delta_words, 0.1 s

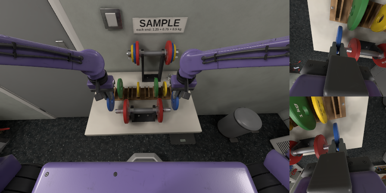R 158 461 300, 0 100 0, 100 0 3, 12. L -176 456 292, 0 100 0, 100 0 3, 12. Base. Head 0 57. Camera 1439, 0 84 54, 100 0 0

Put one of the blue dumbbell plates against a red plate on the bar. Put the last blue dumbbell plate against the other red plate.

R left 6 down 9 near 45 tipaway 0 close 12 L right 9 down 12 near 46 tipaway 0 close 12
